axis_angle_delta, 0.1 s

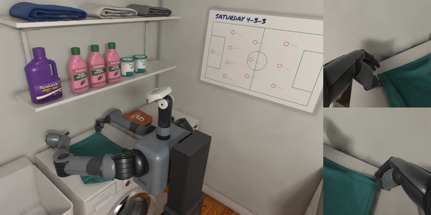R 801 -143 36, 10 34 -93, 99 1 11, 0, tips 15 53 118, 24 53 124, 6 58 126, -13 50 121. L 799 174 55, 12 -34 -93, -99 -1 -12, 37, tips 17 -20 124, 26 -73 124, 6 -74 124, -15 -74 121. Base. Camera -490 715 1013, 55 -70 -45, -77 -64 6

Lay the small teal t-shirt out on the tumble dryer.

right position: 0.0 0.0 0.0; thumb: 0.6 1.9 -1.1; index: -0.1 -1.7 -0.9; middle: 0.0 -1.4 -0.7; ring: 0.0 0.0 0.0
left position: -1.3 0.8 2.3; rotation: 0.34 -0.13 -0.93 3.8; gripper: 4.5; thumb: 0.0 0.5 0.0; index: 0.1 -0.3 0.0; middle: 0.0 -0.4 0.0; ring: -0.1 -0.4 0.0
base: 0.0 0.0 0.0
